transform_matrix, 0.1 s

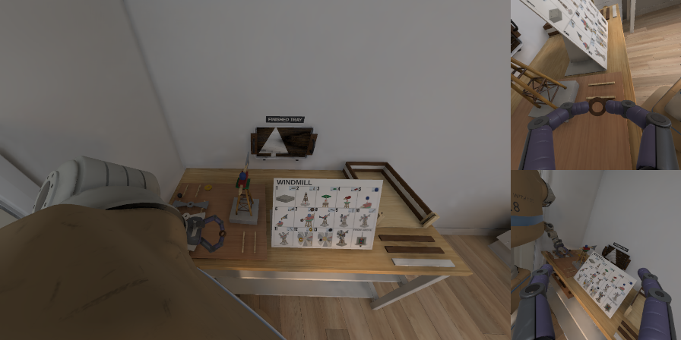R 382 -260 456, 5 100 -7, 95 -3 30, 126, tips 0 -74 146, 0 74 147. L 201 382 127, 73 -37 -57, -58 -78 -25, 19, tips 0 20 130, 0 -16 131. Base. Head 48 41. Camera 70 62 724, 51 56 -66, 74 -67 0
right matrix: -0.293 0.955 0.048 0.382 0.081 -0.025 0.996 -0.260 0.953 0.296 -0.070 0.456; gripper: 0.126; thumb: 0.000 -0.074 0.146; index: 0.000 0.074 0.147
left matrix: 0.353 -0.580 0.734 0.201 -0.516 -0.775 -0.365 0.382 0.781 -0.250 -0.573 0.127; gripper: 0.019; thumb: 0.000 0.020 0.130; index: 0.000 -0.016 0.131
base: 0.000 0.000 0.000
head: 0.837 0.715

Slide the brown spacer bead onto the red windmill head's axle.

right matrix: -0.292 0.955 0.048 0.382 0.081 -0.025 0.996 -0.259 0.953 0.295 -0.070 0.456
left matrix: 0.150 -0.563 0.813 0.237 -0.651 -0.674 -0.347 0.401 0.744 -0.477 -0.468 0.118; gripper: 0.004; thumb: 0.000 0.014 0.127; index: 0.000 -0.006 0.127
base: 0.000 0.000 0.001
